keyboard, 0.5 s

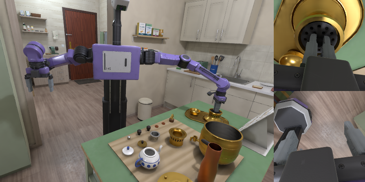R -516 293 756, 0 100 0, -98 0 -19, 94. L 653 477 1009, 0 100 -1, -13 -1 -99, 13. Base. Camera 578, 2 34 94, 100 -6 0

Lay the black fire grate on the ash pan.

L> f3 s1 z13
